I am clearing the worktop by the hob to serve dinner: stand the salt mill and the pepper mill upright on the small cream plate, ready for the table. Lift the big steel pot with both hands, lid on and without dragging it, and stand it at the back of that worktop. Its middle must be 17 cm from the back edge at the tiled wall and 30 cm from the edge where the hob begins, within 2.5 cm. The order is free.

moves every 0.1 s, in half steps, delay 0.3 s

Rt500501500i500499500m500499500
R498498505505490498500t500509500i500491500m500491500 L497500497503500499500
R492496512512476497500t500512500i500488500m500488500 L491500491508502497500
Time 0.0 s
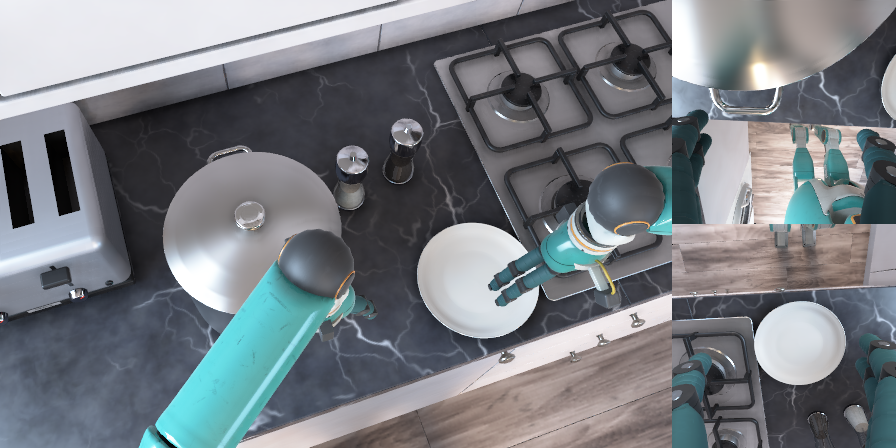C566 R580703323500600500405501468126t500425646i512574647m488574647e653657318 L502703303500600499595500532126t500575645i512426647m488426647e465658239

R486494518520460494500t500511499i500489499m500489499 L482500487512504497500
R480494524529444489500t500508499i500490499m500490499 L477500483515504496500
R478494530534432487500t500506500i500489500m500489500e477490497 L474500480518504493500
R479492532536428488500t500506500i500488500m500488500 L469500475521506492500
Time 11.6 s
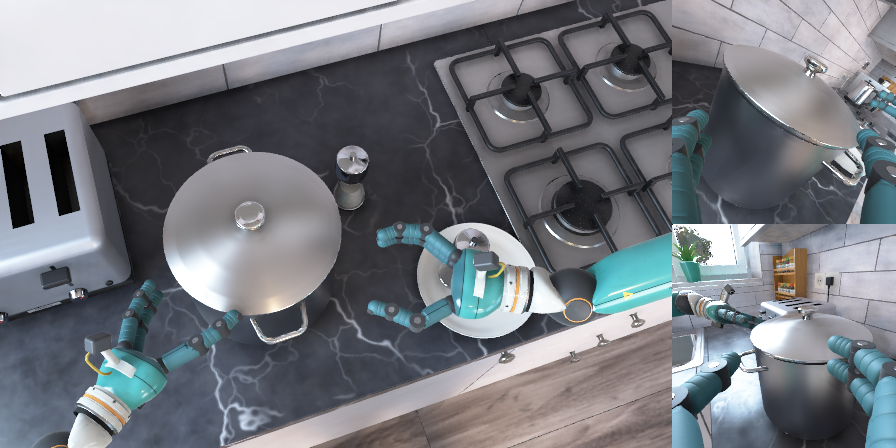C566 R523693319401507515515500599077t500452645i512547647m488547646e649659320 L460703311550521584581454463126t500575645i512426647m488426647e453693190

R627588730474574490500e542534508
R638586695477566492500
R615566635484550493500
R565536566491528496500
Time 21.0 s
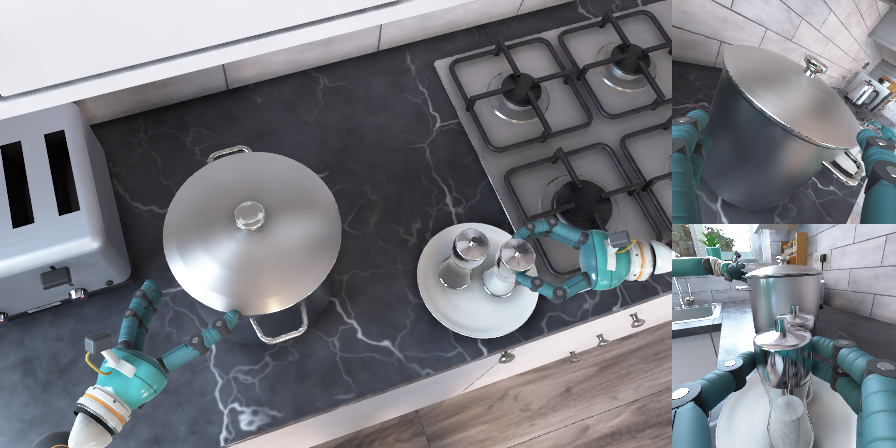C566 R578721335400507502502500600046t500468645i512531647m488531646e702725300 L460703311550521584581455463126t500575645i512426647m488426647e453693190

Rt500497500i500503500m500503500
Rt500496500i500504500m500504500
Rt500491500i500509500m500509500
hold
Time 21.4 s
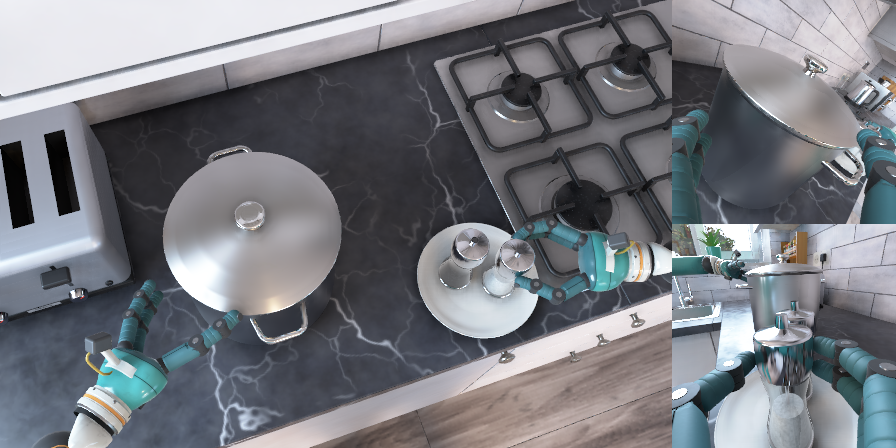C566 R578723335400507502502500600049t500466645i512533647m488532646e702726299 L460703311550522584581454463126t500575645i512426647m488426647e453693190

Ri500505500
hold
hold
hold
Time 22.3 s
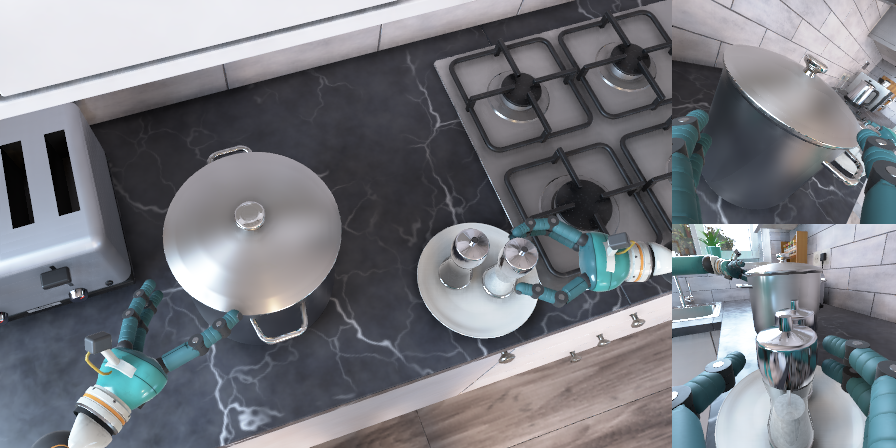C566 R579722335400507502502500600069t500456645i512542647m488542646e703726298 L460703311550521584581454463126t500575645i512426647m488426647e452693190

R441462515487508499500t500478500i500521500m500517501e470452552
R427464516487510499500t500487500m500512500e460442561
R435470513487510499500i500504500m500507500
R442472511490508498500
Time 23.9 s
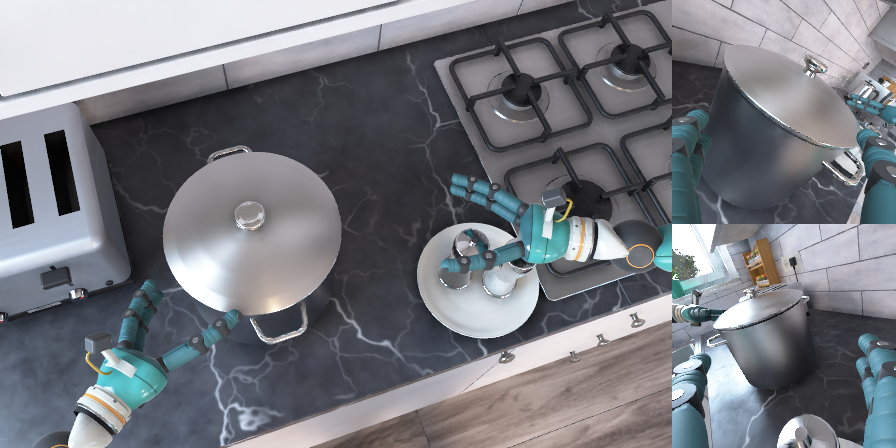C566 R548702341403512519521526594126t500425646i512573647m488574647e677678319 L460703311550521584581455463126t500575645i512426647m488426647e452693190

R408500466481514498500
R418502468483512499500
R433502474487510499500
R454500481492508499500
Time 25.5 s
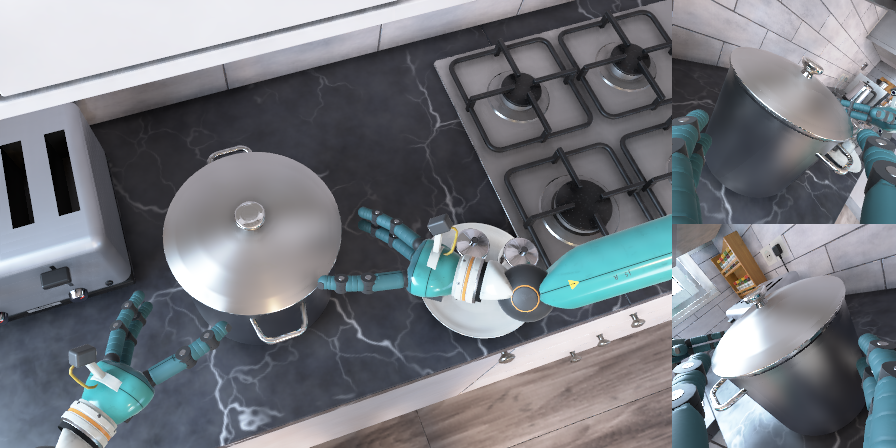C566 R513702330407521532538546581126t500425646i512573647m488574647e634657319 L457700305550522584581453464126t500575645i512426647m488426647e453694187

hold
hold
L500500500
hold
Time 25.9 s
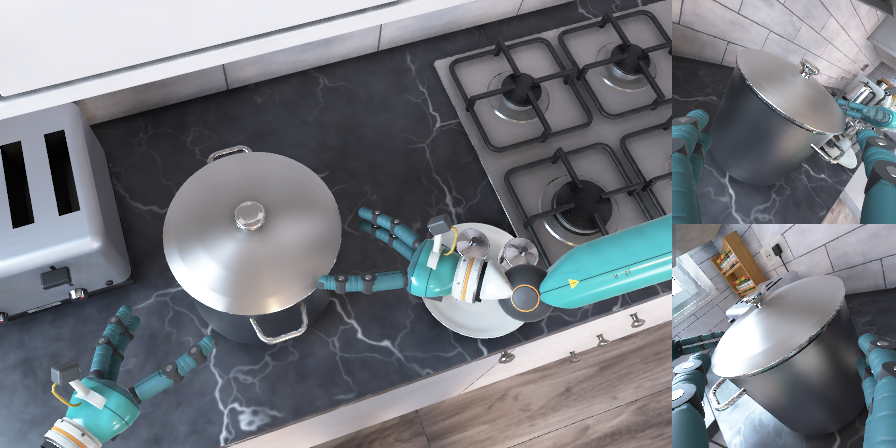C566 R513702330407521532538546580126t500425646i512573647m488574647e634657320 L455699301550523584581452465126t500575645i512426647m488426647e455694183

L499502502499500502500
L498502504501500507500
L499504508503500512500
L498506510505500518500
L496508514508500526500
L494510517509500533500
L495510522511500540500
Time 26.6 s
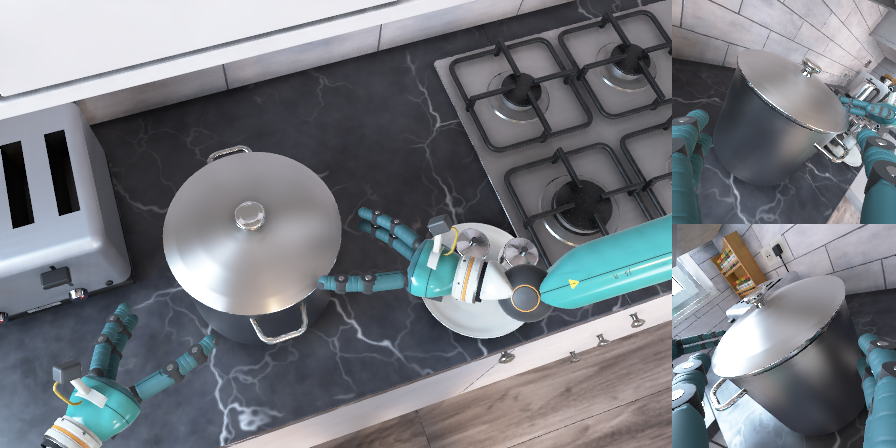C566 R513702330407521532538546581126t500425646i512573647m488574647e634657320 L454699302549524584583456465126t500575645i512426647m488426647e454694184

L493510525515500546500
L492510527516502553500
L491508529517502560500
L491504531519504565500
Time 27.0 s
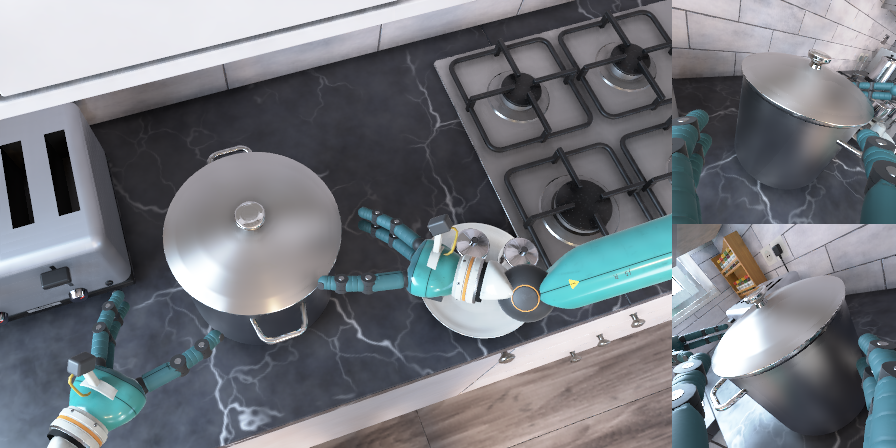C566 R513702330407521532538546580126t500425646i512573647m488574647e634657320 L453701306542529586590480462126t500575645i512426647m488426647e454693185

L491502531521506571500
L492498532522508578500
L494492532522508582500
L496484533524510588500
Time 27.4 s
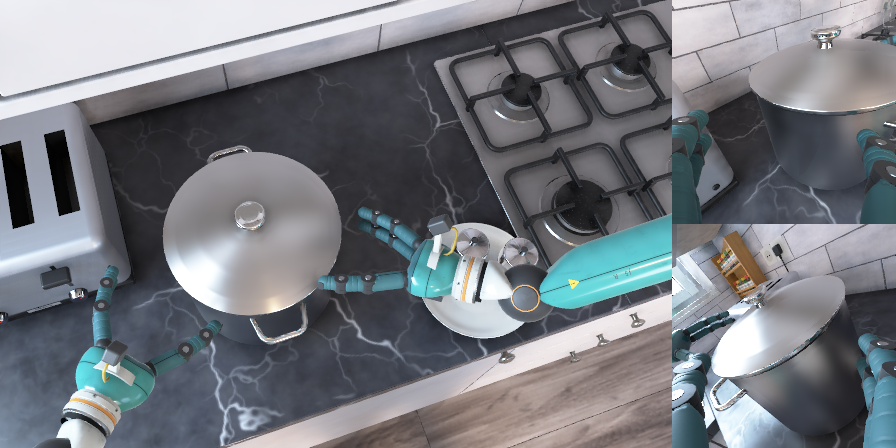C566 R513702330407521532538546580126t500425646i512573647m488574647e634657320 L451703312531533589588525461126t500575645i512426647m488426647e453690188

L500480535525512592500
L501474533527512597500
L504468530527512602500
L506464527529512607500
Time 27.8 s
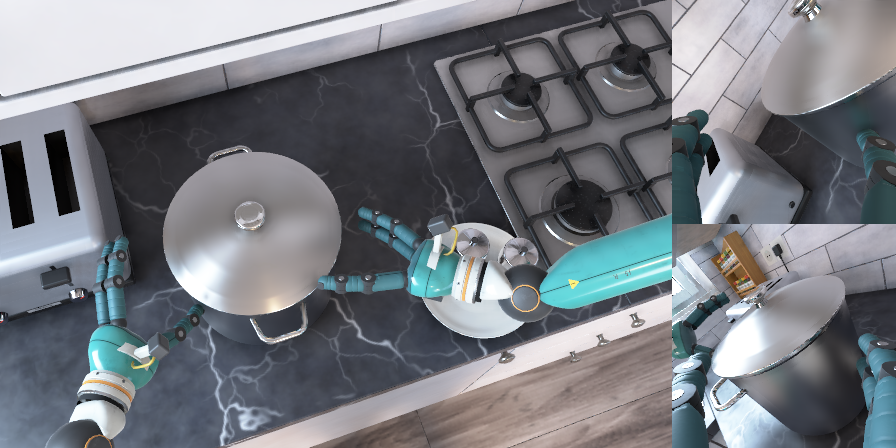C566 R513702330407521532538546580126t500425646i512573647m488574647e634657320 L449701319517530594552578465126t500575645i512426647m488426647e453688191

L507460523529510612500
L508456517530508614500
L509456510528508618500
L506458505529506620500
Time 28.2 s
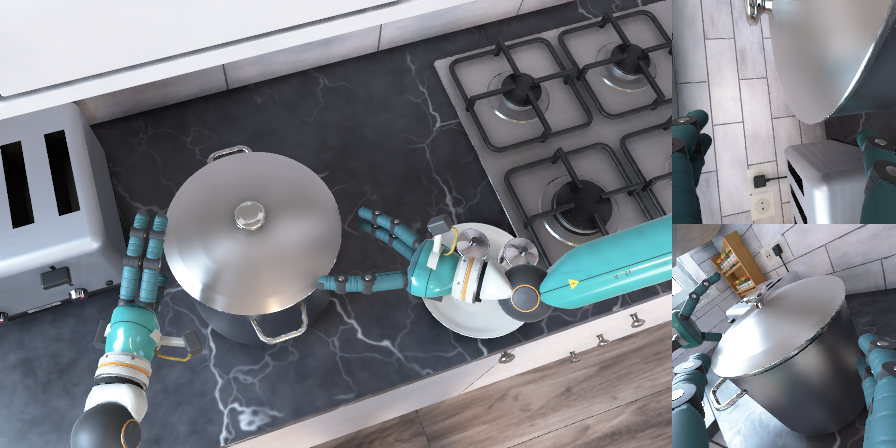C566 R513702330407521532538546580126t500425646i512573647m488574647e634657320 L450694326507518598479596484126t500575645i512426647m488426647e452684194

L506462501530502623500
L505468494530500625500
L505474489529500622500
L505484485526498619500
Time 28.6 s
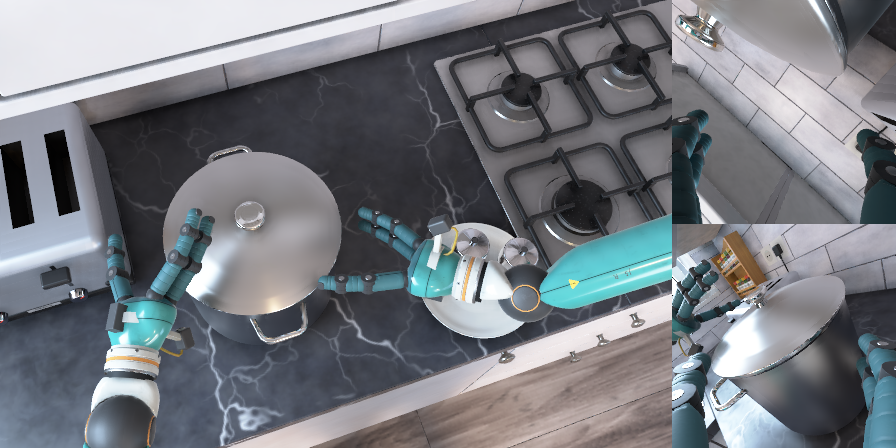C566 R513702330407521532538546581126t500425646i512573647m488574647e634657320 L452685329506499600411545505126t500575645i512426647m488426647e452682196

L506494483524498614500
L509502480521500610500
L513510480521502606500
L515518481519504600500e504496495
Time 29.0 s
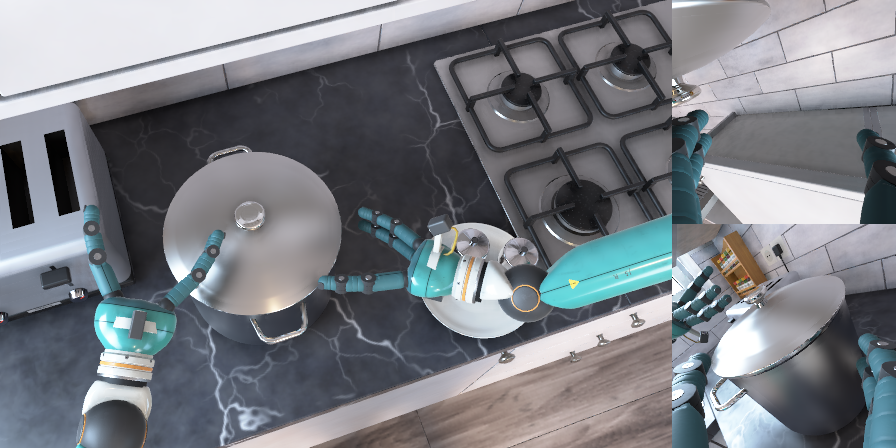C566 R513702330407521532538546581126t500425646i512573647m488574647e634657320 L453679327514485598411455506126t500575645i512426647m488426647e452682195

L515526481518506598500e503494493
L513532480516508592500e502496495
L512538479513508584500e504492495
L508546482511510579500i500498499m500489496e502494495
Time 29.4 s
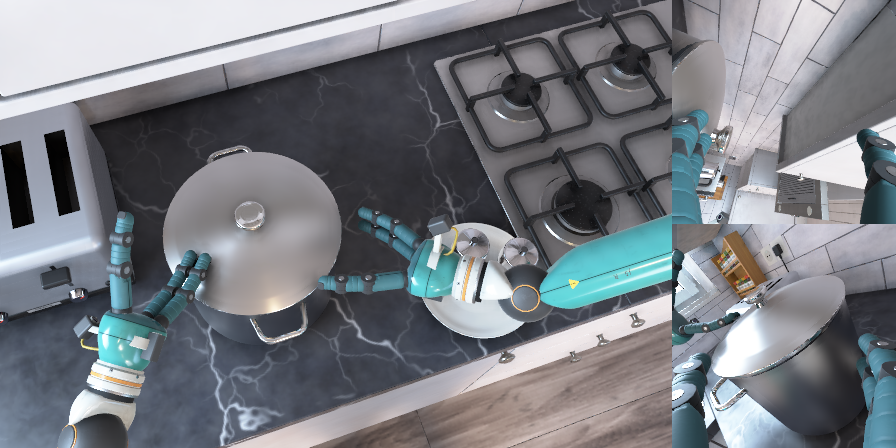C566 R513702330407521532538546580126t500425646i512573647m488574647e634657320 L456680323528485595471405493126t500575645i512426647m488426647e453683193

L506554483509512574500i500496498m500482494
L501556483506512566500i500492497m500473491
L499560482503512558500m500463489
L498562484500512550500i500499500m500455486
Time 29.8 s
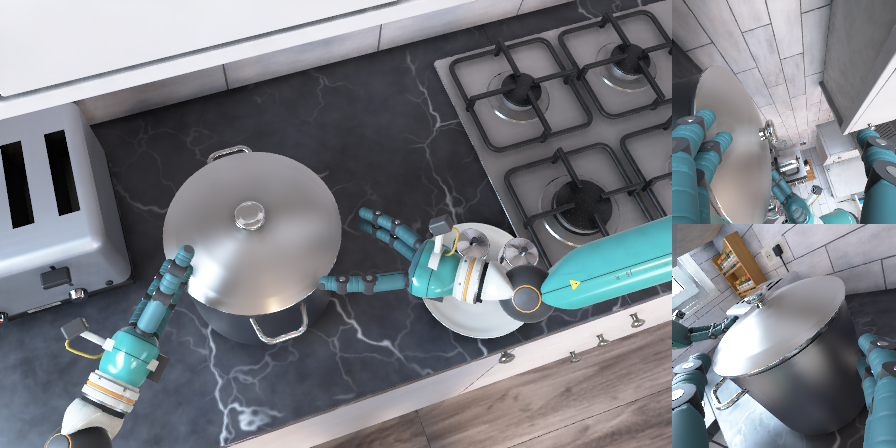C566 R513702330407521532538546581126t500425646i512573647m488574647e634657320 L460686318541495591534408480119t500575645i512432649m488446652e453681192

L496566485496510542500m500449484
L492570483492508533500m500444481
L488574484487506525500m500437477
R492504503 L491502505499498493500t500499500i500502500m500429469
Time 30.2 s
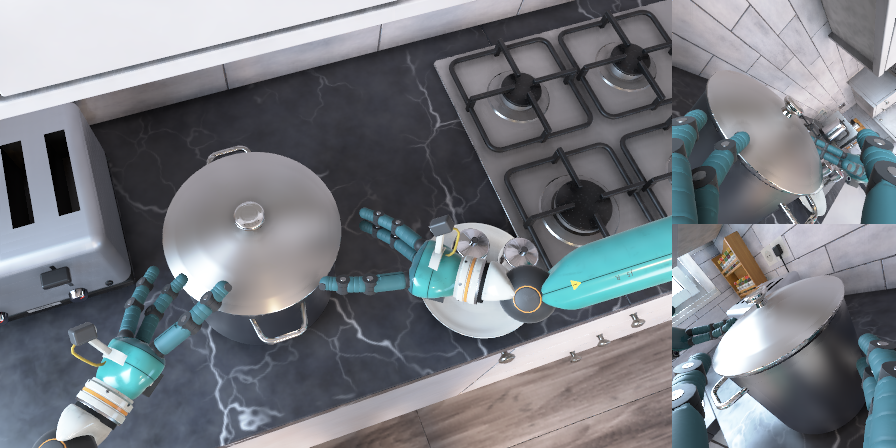C566 R513702330407521532538546581126t500425646i512573647m488574647e634657320 L462692314548507587570436467115t500575646i512425646m488461654e454681191

L492500512m500427466
Lt500499500m500448472
Lm500511507
Lm500530519
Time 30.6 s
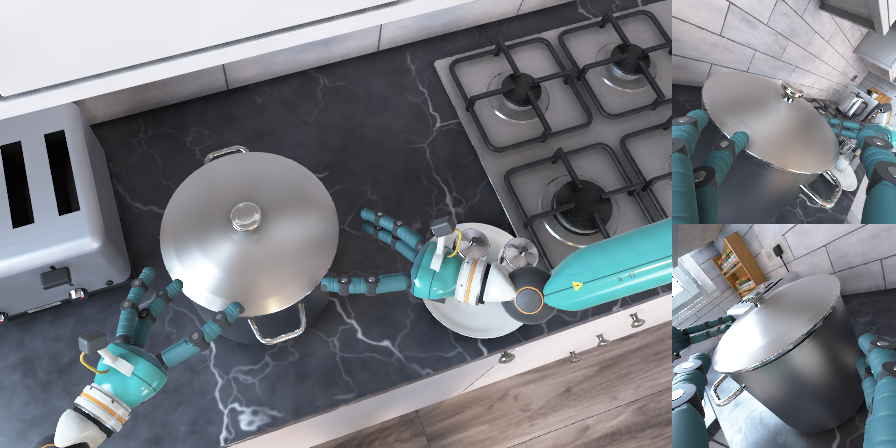C566 R514702330407521532538546581126t500425646i512573647m488574647e634658320 L462692312549510586579453460122t500575646i512426647m488444652e454681190

L501502498496500500500t500501500i500498500m500525516
L496514498494502504500m500515508
L499522493494504508500t500501500i500499500m500507503
L502524490493504510500
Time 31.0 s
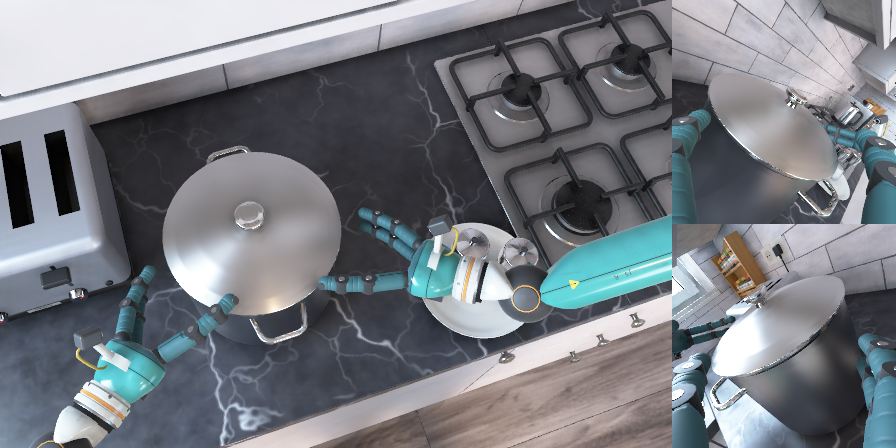C566 R513702330407521532538546581126t500425646i512573647m488574647e634657320 L461693313549510587577448463126t500574646i512428647m488410639e454681190

L502524490493504510500
L501520494494502508500
L500514496496502505500
R500500500
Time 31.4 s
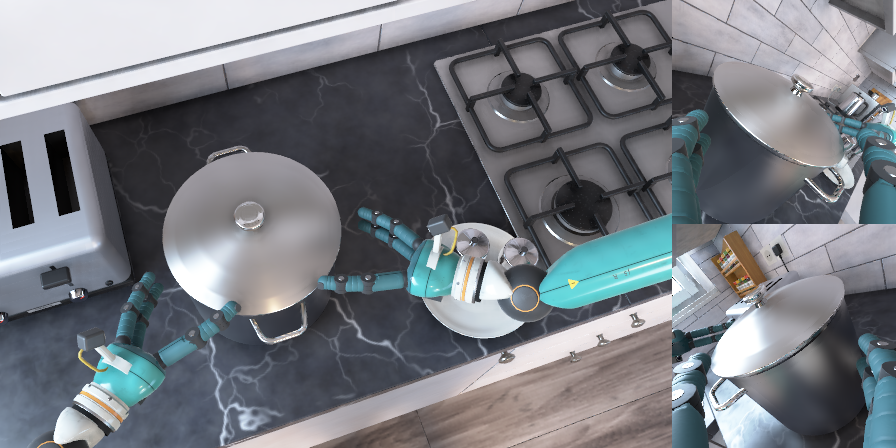C566 R513702330407521532538546581126t500425646i512573647m488574647e634657320 L461697312550516585579450463126t500575646i512426646m488426646e454681190

hold
hold
hold
R484502506 L504504520499500502500
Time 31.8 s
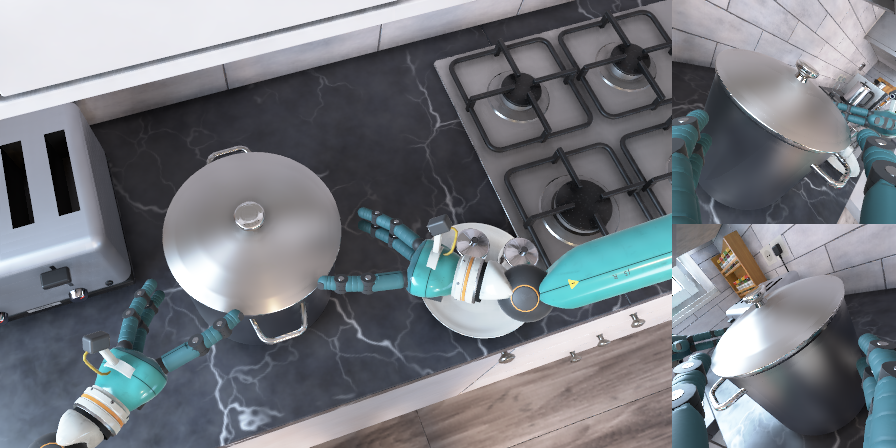C566 R513702330407521532538546581126t500425646i512573647m488574647e634657320 L461700310551521584580453463126t500575646i512426647m488426646e454681190

R466502511 L510504537
R461502513 L510506542501500503500
R467502509 L509504535
R475502502 L513502519
R481500494 L518500508
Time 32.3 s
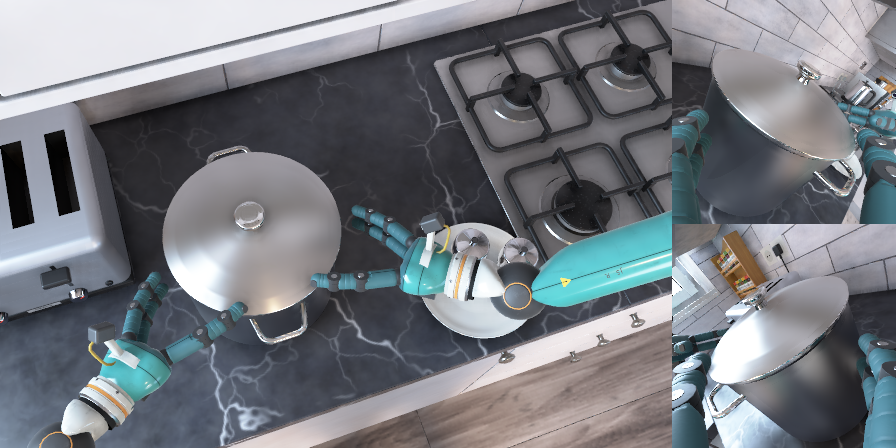C566 R509702332407521532538546581126t500425646i512573647m488574647e631658320 L462701314551522583580453463126t500575646i512426647m488426646e453680193

R483500490 L520500505
R481500489m500499500 L522500505
R479502488m500496501 L526502505
R477502488m500493502 L528502506i500504502m500506503
